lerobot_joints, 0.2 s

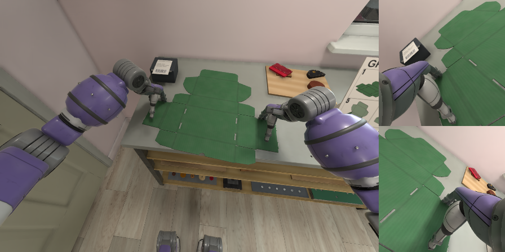R joints 49 42 -25 108 32 -83 36, 505 -256 823, -15 1 -99, 98 -10 -15, 96, tips 15 -12 123, 21 106 124, 4 108 125, -13 107 122. L joints 67 35 -43 91 40 -76 24, 569 182 824, -16 3 -99, -97 20 16, 96, tips 15 12 123, 24 -105 124, 6 -108 125, -10 -40 66. Torso joints 421. Base. Head 5 55. Camera 161 7 1291, 57 5 -82, 9 -100 0
{"right_j1.pos": 48.5, "right_j2.pos": 42.2, "right_j3.pos": -25.3, "right_j4.pos": 107.8, "right_j5.pos": 31.8, "right_j6.pos": -83.5, "right_j7.pos": 36.1, "right_grip.pos": 100, "right_thumb_x.pos": 15.0, "right_thumb_y.pos": -12.1, "right_thumb_z.pos": 123.0, "right_index_x.pos": 21.0, "right_index_y.pos": 105.6, "right_index_z.pos": 124.3, "right_middle_x.pos": 3.9, "right_middle_y.pos": 107.6, "right_middle_z.pos": 125.1, "right_ring_x.pos": -12.5, "right_ring_y.pos": 106.7, "right_ring_z.pos": 121.6, "left_j1.pos": 67.1, "left_j2.pos": 35.4, "left_j3.pos": -42.6, "left_j4.pos": 91.4, "left_j5.pos": 39.8, "left_j6.pos": -75.6, "left_j7.pos": 23.9, "left_grip.pos": 100, "left_thumb_x.pos": 15.1, "left_thumb_y.pos": 12.3, "left_thumb_z.pos": 123.0, "left_index_x.pos": 24.0, "left_index_y.pos": -105.4, "left_index_z.pos": 124.3, "left_middle_x.pos": 6.5, "left_middle_y.pos": -108.5, "left_middle_z.pos": 124.8, "left_ring_x.pos": -9.8, "left_ring_y.pos": -40.1, "left_ring_z.pos": 66.4, "t1.pos": 421.4, "forward.pos": 0.0, "left.pos": 0.0, "turn_left.pos": 0.0, "pan.pos": 5.4, "tilt.pos": 55.4}

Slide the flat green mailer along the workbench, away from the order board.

{"right_j1.pos": 46.8, "right_j2.pos": 42.3, "right_j3.pos": -25.7, "right_j4.pos": 111.0, "right_j5.pos": 32.1, "right_j6.pos": -84.7, "right_j7.pos": 37.0, "right_grip.pos": 100, "right_thumb_x.pos": 14.9, "right_thumb_y.pos": -12.0, "right_thumb_z.pos": 123.1, "right_index_x.pos": 21.1, "right_index_y.pos": 105.6, "right_index_z.pos": 124.3, "right_middle_x.pos": 4.9, "right_middle_y.pos": 101.7, "right_middle_z.pos": 126.2, "right_ring_x.pos": -12.6, "right_ring_y.pos": 106.7, "right_ring_z.pos": 121.6, "left_j1.pos": 63.3, "left_j2.pos": 39.4, "left_j3.pos": -41.1, "left_j4.pos": 97.6, "left_j5.pos": 40.4, "left_j6.pos": -77.1, "left_j7.pos": 26.9, "left_grip.pos": 100, "left_thumb_x.pos": 15.1, "left_thumb_y.pos": 12.0, "left_thumb_z.pos": 123.1, "left_index_x.pos": 23.1, "left_index_y.pos": -105.7, "left_index_z.pos": 124.2, "left_middle_x.pos": 5.7, "left_middle_y.pos": -103.0, "left_middle_z.pos": 125.9, "left_ring_x.pos": -9.8, "left_ring_y.pos": -40.2, "left_ring_z.pos": 66.3, "t1.pos": 421.2, "forward.pos": 0.0, "left.pos": 0.0, "turn_left.pos": 0.0, "pan.pos": 5.2, "tilt.pos": 55.3}
